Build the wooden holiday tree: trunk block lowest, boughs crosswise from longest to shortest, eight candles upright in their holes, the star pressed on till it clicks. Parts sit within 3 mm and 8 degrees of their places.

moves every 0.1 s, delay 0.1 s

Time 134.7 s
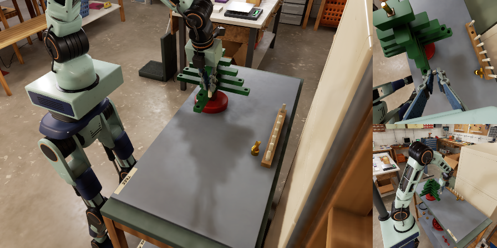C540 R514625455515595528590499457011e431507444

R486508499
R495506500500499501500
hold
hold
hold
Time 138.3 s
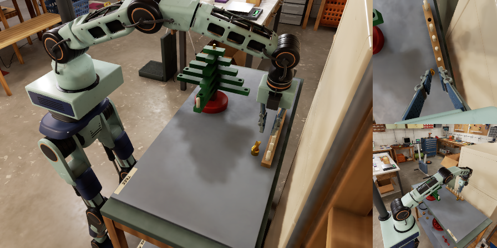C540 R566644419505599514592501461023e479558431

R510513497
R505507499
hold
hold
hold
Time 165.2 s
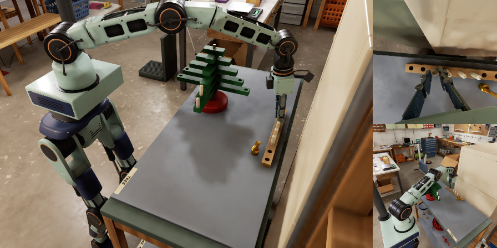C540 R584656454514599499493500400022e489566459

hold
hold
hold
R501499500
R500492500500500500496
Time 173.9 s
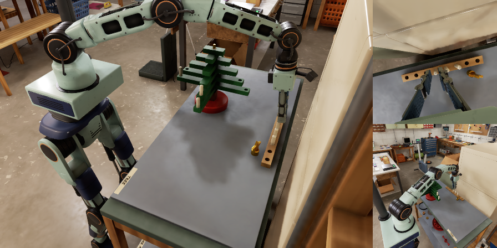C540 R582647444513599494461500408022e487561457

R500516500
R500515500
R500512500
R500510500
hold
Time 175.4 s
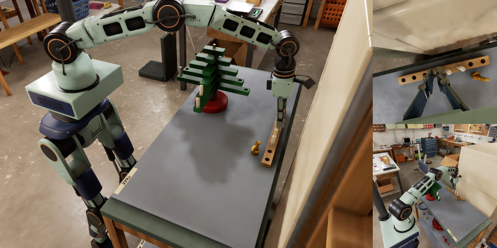C540 R582651444513599494461500408011e487561458

R488462515
R484460520
R482460523
R480463526
R478465529
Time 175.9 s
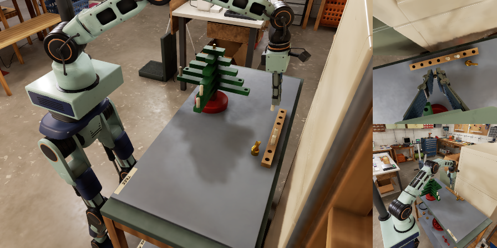C540 R574631454514599494461500408011e478541464

R476469532
R474476534
R474484534
R477496531
R482506526
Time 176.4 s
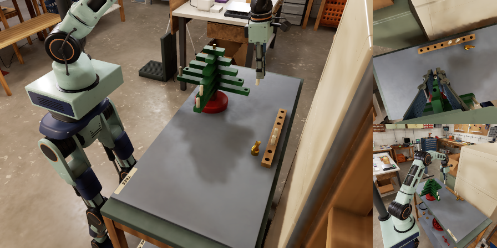C540 R561618472514599494460500408011e466526472

R489512515
R495511507
R498507502
R500503501
hold
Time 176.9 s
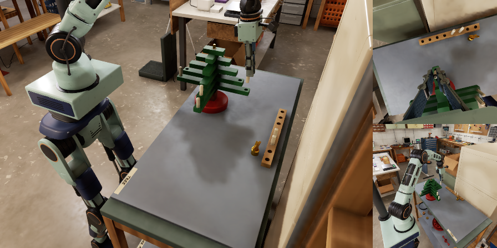C540 R557622478513599494460500408011e465526474

hold
hold
R500506500
R500512500501500500500
R500516500
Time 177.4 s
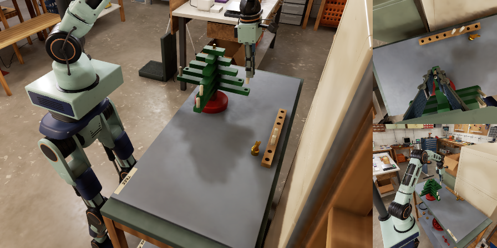C540 R557625478513599494460500408011e465526474

R500516499501500499500
R499515500
R499512500
R500510500
R500508500500500500511
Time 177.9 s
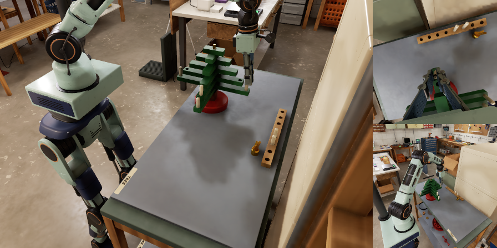C540 R557632478514599495460501408011e467528474

R500504500
hold
hold
hold
hold
R500490500
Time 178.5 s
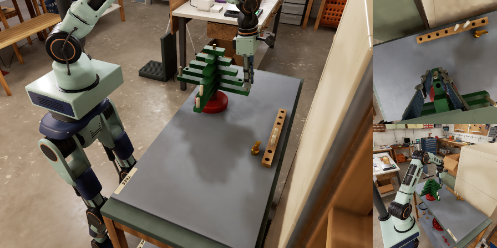C540 R557633478514599495460501408023e467528474

R502479497
R507474485
R513480471
R519493459
R522508454499501501500
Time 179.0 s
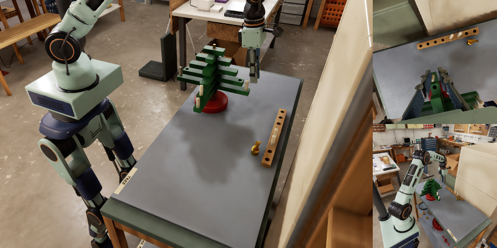C540 R562624467514599495460501408023e468529469

R523519453
R522525455
R520528457
R520530460
R518530467
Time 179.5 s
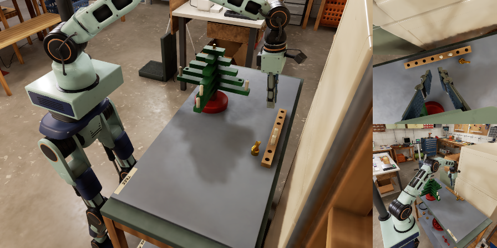C540 R573637443512599495460500408023e480546457

R514528475
R509521485
R506514492
R503507498
R501503500
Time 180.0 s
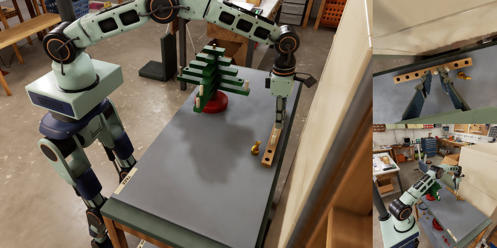C540 R578647435513599495460500408023e485557453

hold
hold
R500500500
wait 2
R500506500
R500512500
R500516500
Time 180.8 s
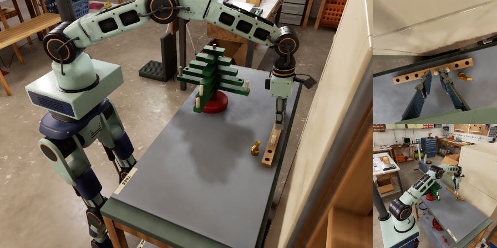C540 R578649435513599494460500408023e485558453

R500515500499500500500
R499513500
R500510500
R500505499
hold
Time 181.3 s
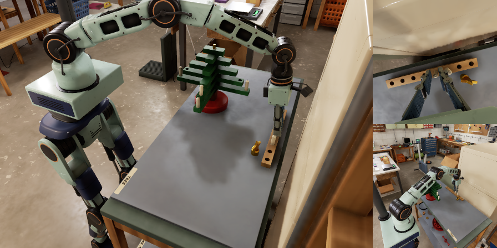C540 R578656435513599493460499408023e486560453

hold
R500500500500500500486
R500500500
hold
hold
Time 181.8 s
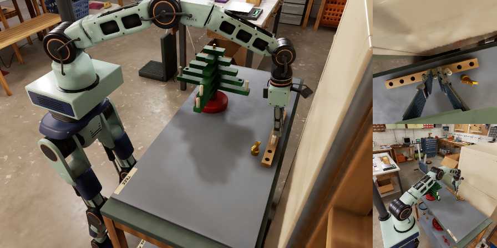C540 R578656435513599493460499408012e486560453

R500498500
R500491500500500500496
R500482501
R497471505
R494463510
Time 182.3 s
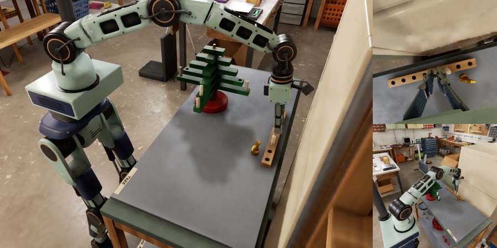C540 R578650435513599494460499408011e485556454

R487459518
R481459526
R477464534
R475469540
R475473542
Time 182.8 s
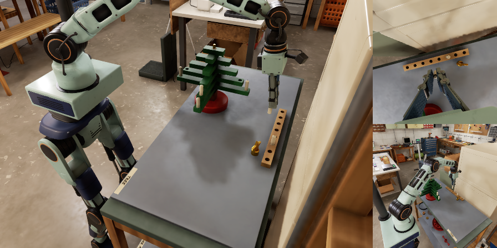C540 R569630448514599493460499408011e474535462

R475473543501500501500
R475474544
R475476543
R477480539
R481485532
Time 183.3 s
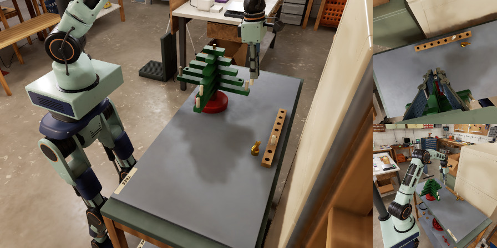C540 R555616471514599494460500409011e460521472

R487493523
R493500514
R497503506
R499502502
hold
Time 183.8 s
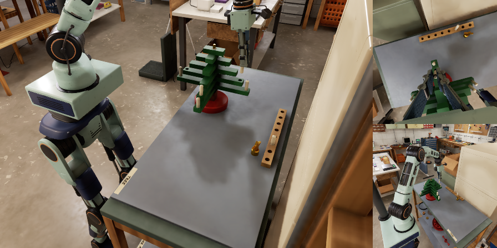C540 R550614480513599494460500409011e457519474

hold
hold
R500505500
R500511500500500501500
R500516501
R500518501
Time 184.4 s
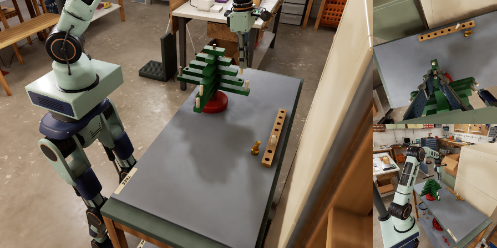C540 R550617480512599494460499409011e459521474

R499515500
R500511500
R500509500
R500509500500500500511
hold
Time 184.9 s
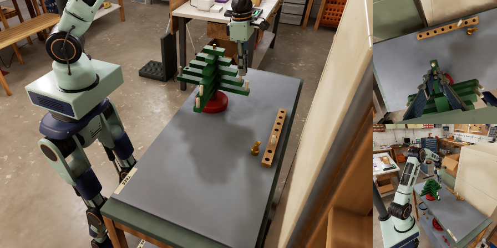C540 R550624480512599494460499409011e461522475

R500501500
hold
hold
hold
R500489500
R501479497
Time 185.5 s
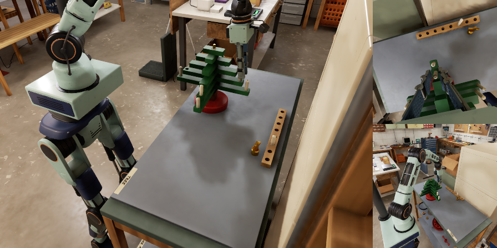C540 R550624480512599494460499409023e460522475

R506476483
R511482468
R517496457
R519510452
R519522452
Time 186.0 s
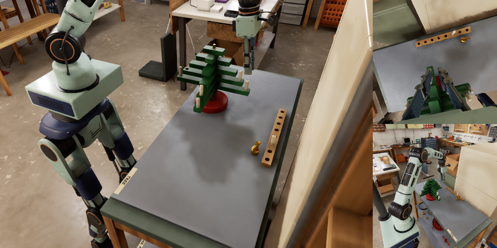C540 R555616466512599494460499409023e464524467

R518527453
R517529456500500499500
R517530457
R517532458
R516533460
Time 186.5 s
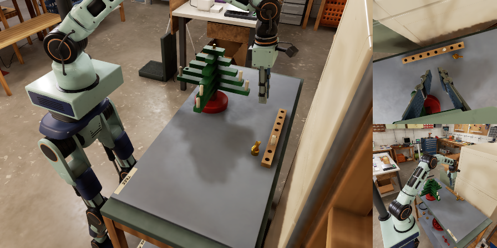C540 R565631441512599495460500408023e475538456

R514531466
R512527474
R508521484
R505515492
R502508497
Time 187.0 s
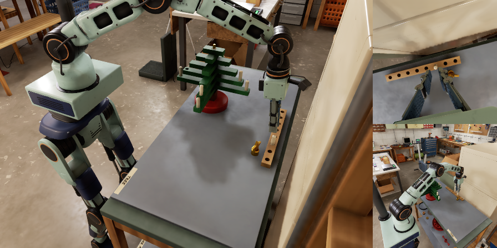C540 R571646427512599495460500408023e482550449

R501502499
hold
R501500500
hold
hold
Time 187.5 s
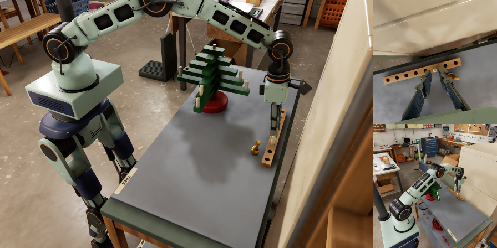C540 R572647427513599494460500408023e482551449

hold
R500506500
R500512500
R500516500
R500515500
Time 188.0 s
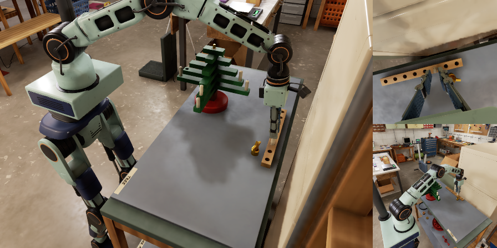C540 R572652427512599494460500408022e483553449

R499513500
R500510500
R500505500
hold
hold
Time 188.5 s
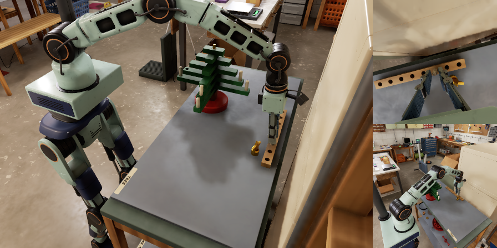C540 R572656427513599494460500408022e483555449

R500500500499500500486
hold
R500500500
hold
R500498499
R500492500500500500496
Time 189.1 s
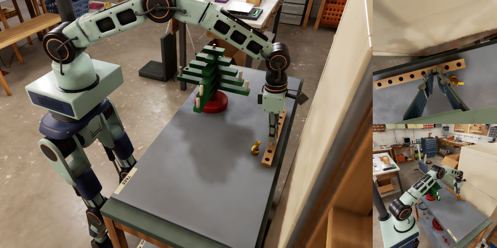C540 R572656427512599493460499408012e483554449

R498484501
R489477507
R478474515
R469472521
R464472524
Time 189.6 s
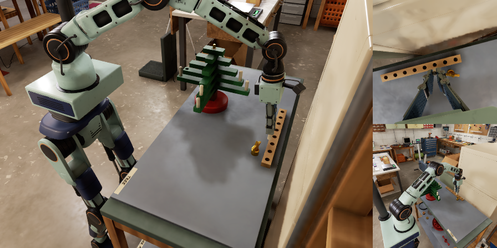C540 R566645431513599493460499409011e476539453

R461472526501501501500
R461473527
R460474527
R460474526
R459474525500501501500
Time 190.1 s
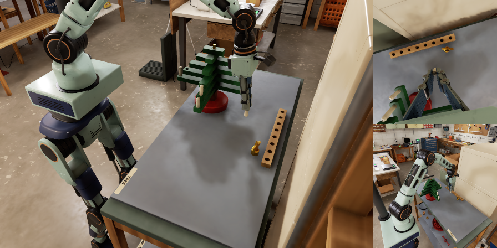C540 R544631445514599494459500409011e456518461

R460474525
R459474525501502502500
R458474524501503502500
R459476523500503501500
R459476525500503501500
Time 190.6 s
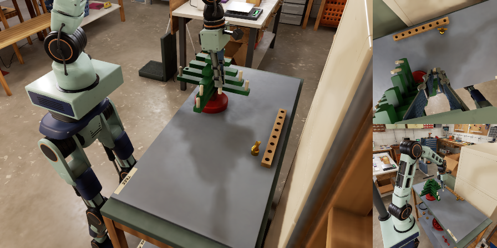C540 R522617458514599494455500410011e433505466

R461480532
R465484538
R473491545
R479496550500498501500
R485501551500497501500
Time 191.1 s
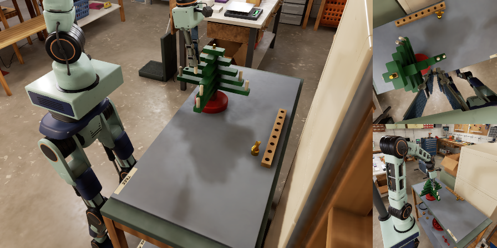C540 R504608477513599493454500411011e416501468

R489504551501497501500
R492507546501497501500
R494508536501497501500
R495509524501498500500
R497509513
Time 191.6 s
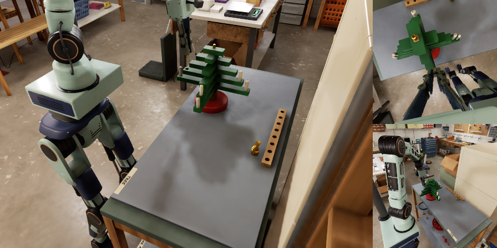C540 R498611501512599493459499409011e419502472

R499506505501499500500
R500502502
hold
R500500500
hold
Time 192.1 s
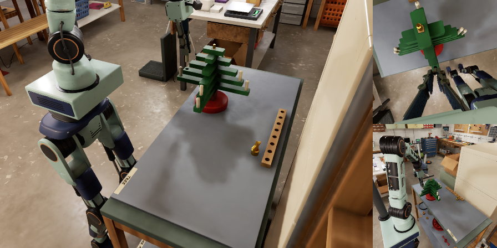C540 R498613503513599494460500408011e420502472

hold
R500506500
R500512500
R500516500
R500517500500500499500
R500515500
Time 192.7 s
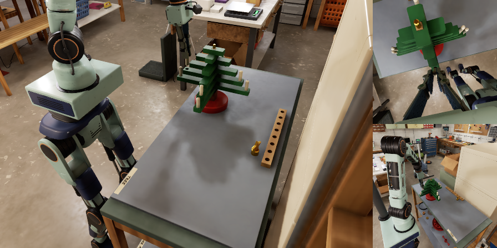C540 R498619503513599494460500408011e423503473

R500512500
R500509500
R499508500500500500511
R500506500
R500502500
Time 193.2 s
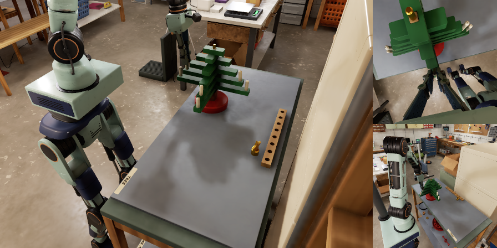C540 R498624503513599494460500408017e426503474

hold
hold
hold
R500490500
R500480496501499500500
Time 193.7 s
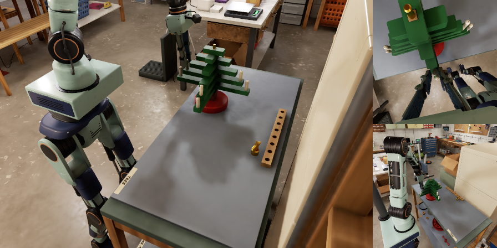C540 R498623503513599494460500408022e425503474

R500479481501495500500
R500484464500490500500
R502491452500486501500
R505497448499483500504
R511503448499482500500
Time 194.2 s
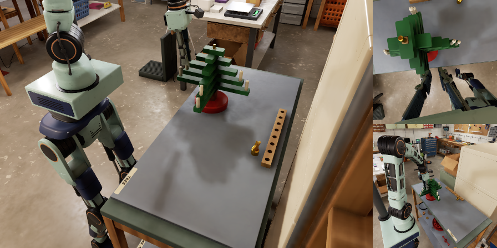C540 R499616484514599498479501402023e416501468

R518505448499482500500
R524507450499482500500
R526509453499482500500
R529511455499482500500
R532512455499482500500
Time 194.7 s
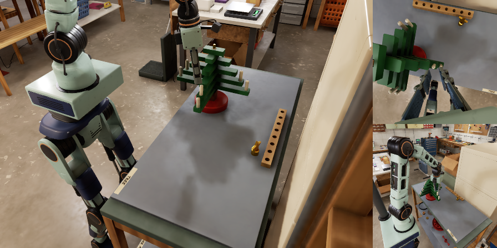C540 R511620458513599503513501401027e428504463

R533514457499482499500
R534515460499483499500
R536517463499483499500e539521481
R538519466499483499500e539524480
R540521469500483499500e538529477
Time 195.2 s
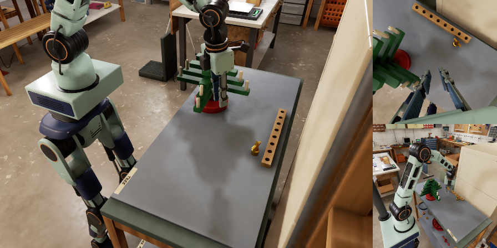C540 R530629436511599507544501410027e450515452

R540522471500483499500
R541524473499483498500
R540524476499485498500
R535523481500487499500
R529522485500489499500
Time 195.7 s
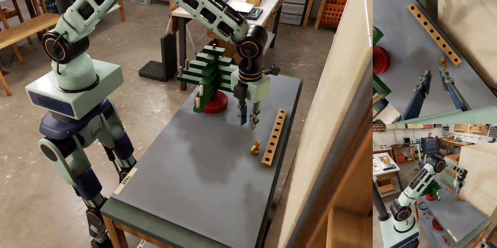C540 R551641422509599510569501427027e469535439

R520518491499493498500
R511513497499497498500
R505506500499499499500
R502502500
hold
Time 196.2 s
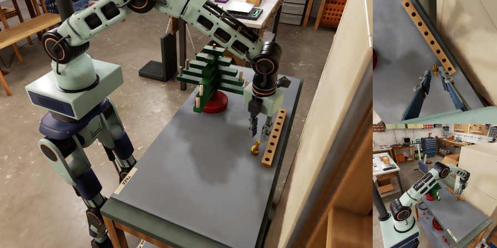C540 R557647419509599510574500432027e474543437

hold
hold
R500509501
R500518500
R500523500
R500521500
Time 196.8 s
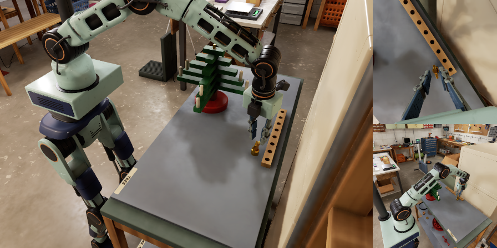C540 R557652419509599510573500432027e475546436

R500518500
R500514500
R500508500
R500502500
hold
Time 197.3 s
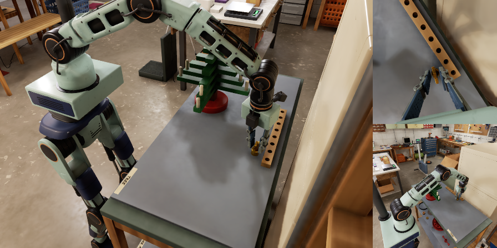C540 R557660419509599510573500432027e477549435

R500500500500500500473
hold
hold
hold
hold
